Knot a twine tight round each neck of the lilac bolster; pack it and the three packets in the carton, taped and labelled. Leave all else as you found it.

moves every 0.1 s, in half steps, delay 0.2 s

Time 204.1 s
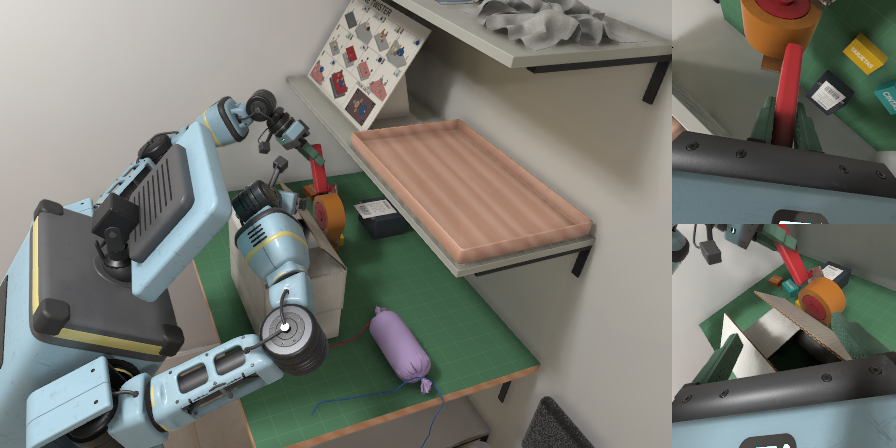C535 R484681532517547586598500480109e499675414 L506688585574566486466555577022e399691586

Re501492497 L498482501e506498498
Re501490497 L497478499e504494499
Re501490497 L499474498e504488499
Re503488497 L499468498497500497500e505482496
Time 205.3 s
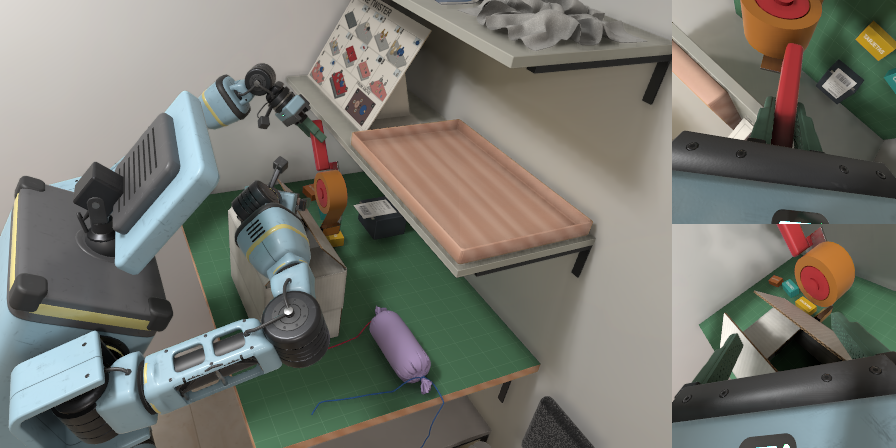C535 R484682532517547586598500480109e500667413 L505669585574565485467555576022e402679584

Re497480499 L499454498e502460493
Re497478497 L500458500e500458494
Re497480497 L498462501e502462493
R499500498e495480498 L499468498e500466494
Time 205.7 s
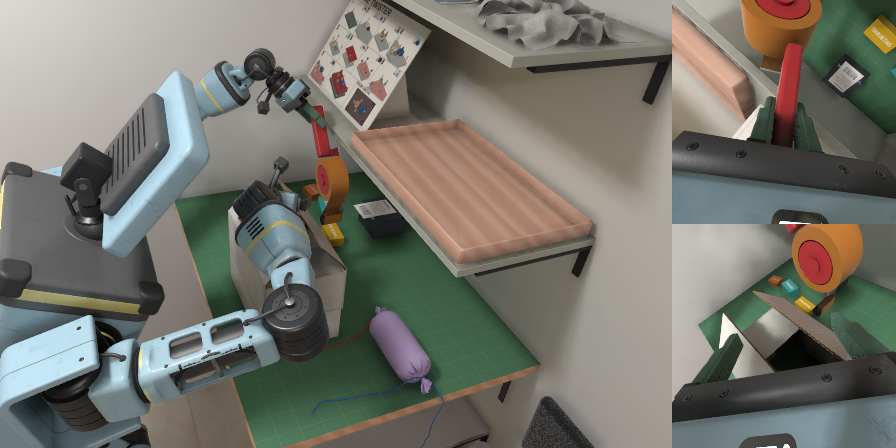C535 R484682532517547586598500480109e500662412 L506659585575565485467556576022e403670582

Re492476496 L499470498e497466492
R499500498e493482498 L500476500e498472494
R500498500e495488498 L501482502e500480496
Re497494499 L500494500
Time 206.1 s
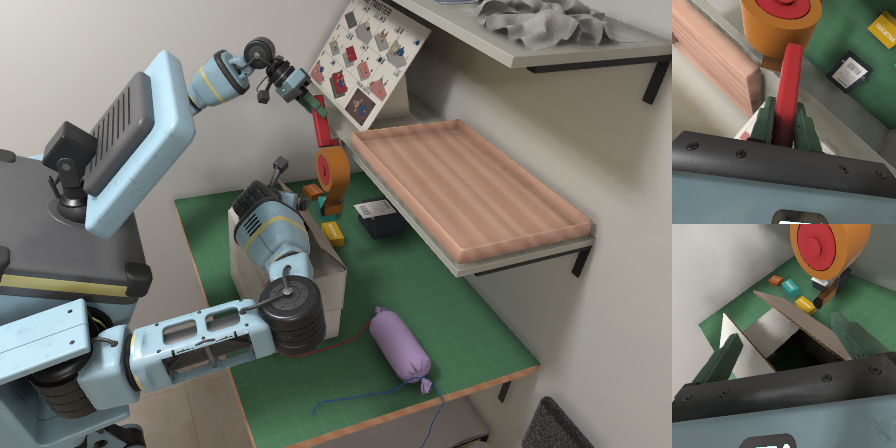C535 R484681532517547586598500480109e498657411 L506652585575565485467556576022e402662581

L500488500497500499500
L500496500
L499496498
hold
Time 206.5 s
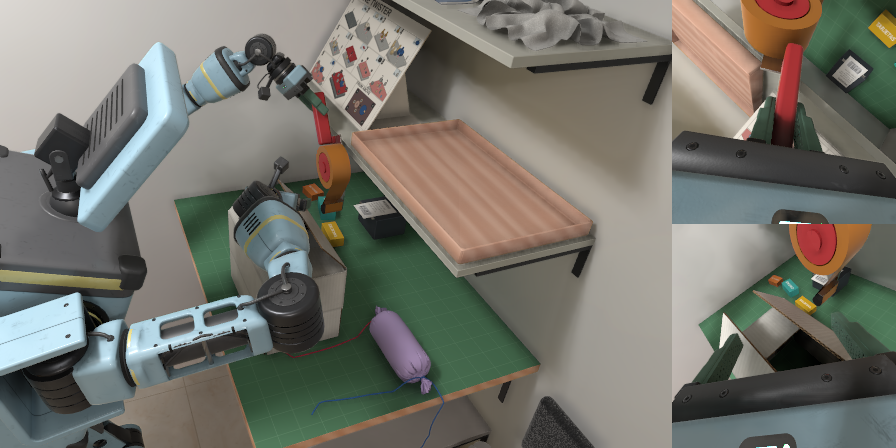C535 R484682532517547586598500480109e498656411 L506652585574565485466556576022e403659580

hold
R497500499 L499494498
R499510498 L503494486
R500526500 L509494467
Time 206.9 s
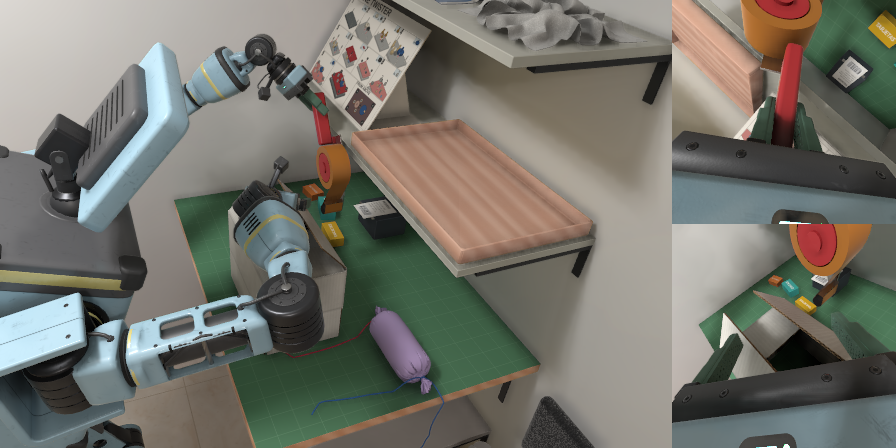C535 R484682532517547586598500480109e498656411 L506652585574565485467556576022e403659580

R499550498501500497500 L518492438
R499570498e504548500 L524490416498500501500
R501572497e503548501 L529488404
R501566497e501546502 L531488399500502500500
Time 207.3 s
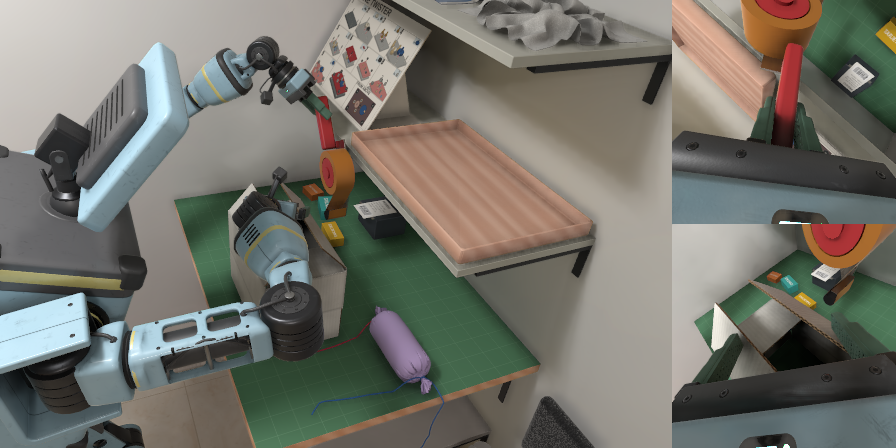C535 R483690532518547587598499481109e498661411 L509651576574565485466556576022e404659579

R502556499e501540502 L531492399
R504546500e499530503 L533488398
R504538500e499522503 L533490398
R502530499e499514503 L531488399500500500500
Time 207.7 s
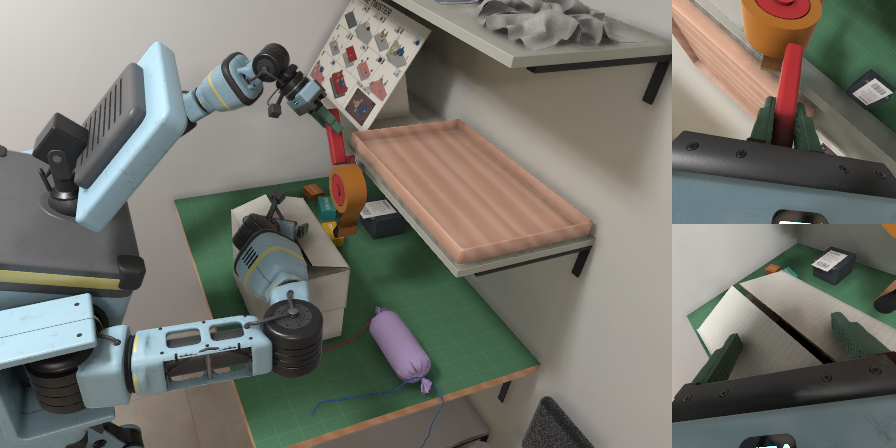C535 R483701532517546587598499481110e499670411 L516649554574566486466554577022e411657574

R502524499496502501500 L526492399
L524490397503502501500
L516492398508502504500
L505494398513500506500
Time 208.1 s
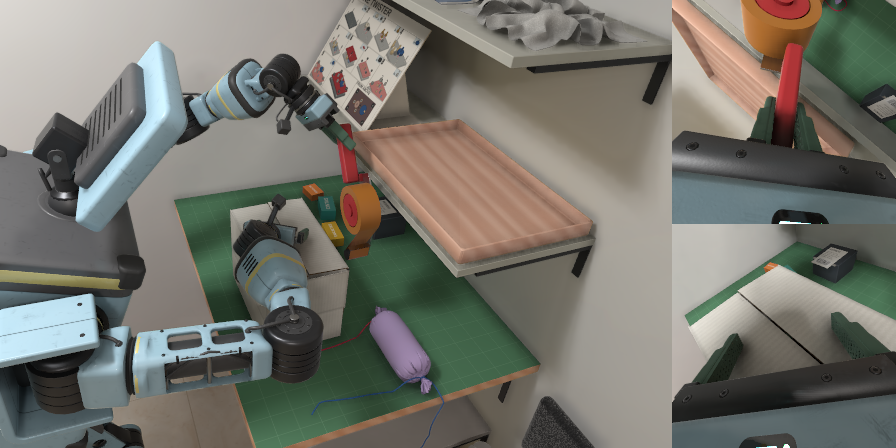C535 R483704532518545588598500480109e499673411 L522648531573567487465553578022e421653566

L496496397517500506500
L490496399520500508500
L490496399520500508500
L488500400519500510500
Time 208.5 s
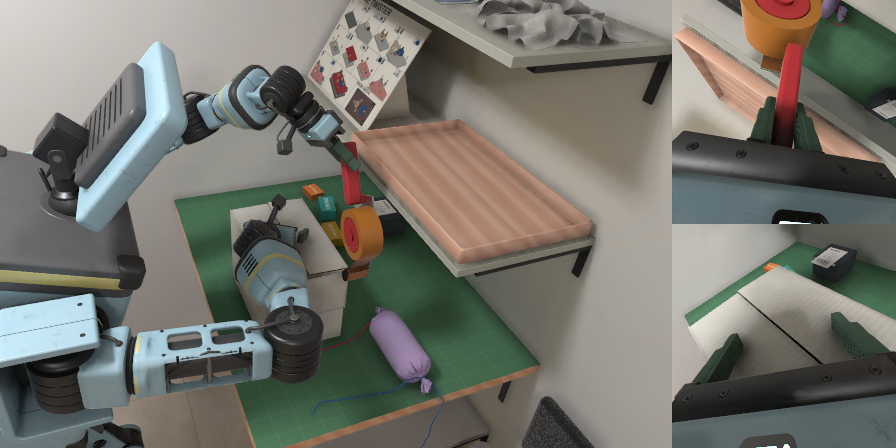C535 R483704532518545588598500480109e499673411 L523647509569572496463540584022e430646554

L484512404521500511500
L475526409525502510500
L464542426527502509500e523494440
L458552445525500510500
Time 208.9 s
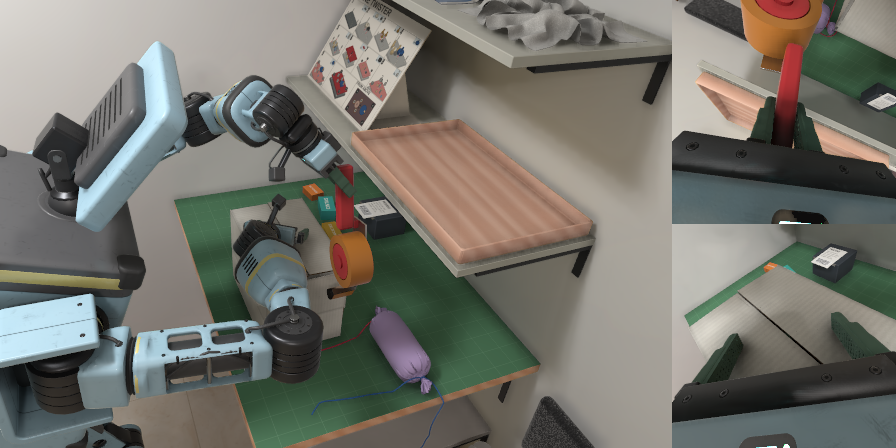C535 R483704532518545588598500480109e499673411 L520649487563577510460521589022e437637537

L468544465518500508500
L480528480511500507500
R502514499 L490510491
hold
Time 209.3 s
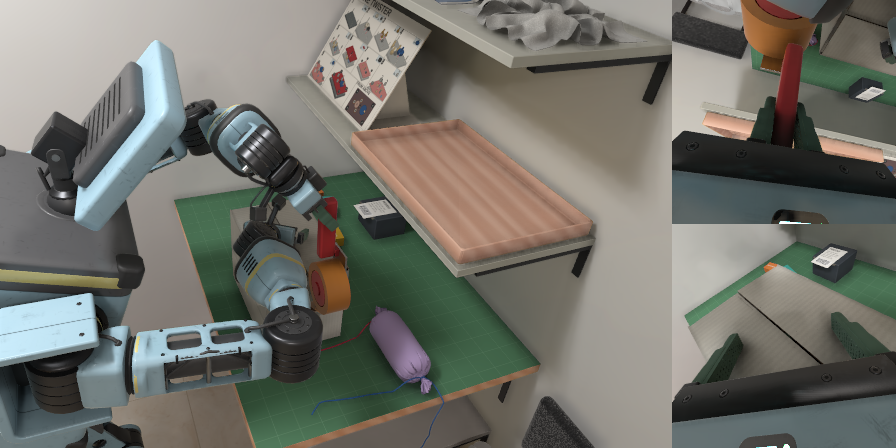C535 R483704532518545588598500480109e498673411 L512659476557579523460502592022e441637527

L501498502500500500500
hold
L501498502
L502498512500498500500
L503498525
